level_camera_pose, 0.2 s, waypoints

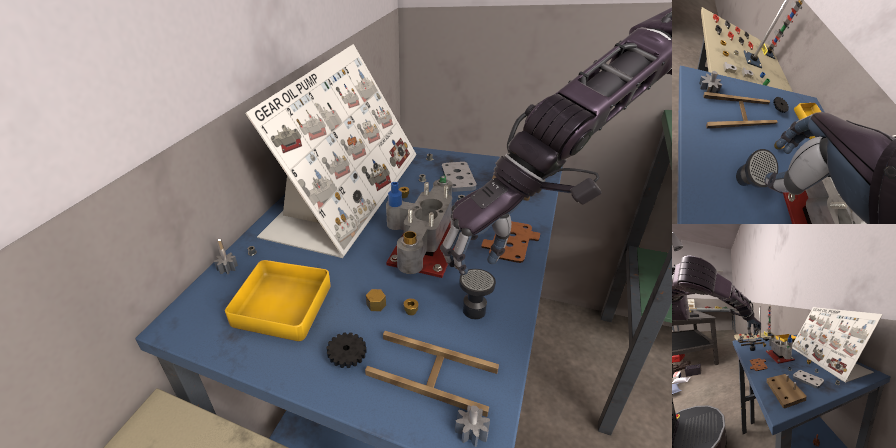R 156 419 485, -1 100 1, -97 -1 -23, 34, tips 12 16 105, 20 62 105, 5 63 106, -9 33 56, -18 33 50. Base. Camera 518, -6 57 82, 100 10 0
R539605371499600501403499477034t500500500i500500500m500500500r500500500l500500500 B500500500

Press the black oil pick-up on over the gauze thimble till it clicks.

R540606370500600500403500476035m500501500l501500499
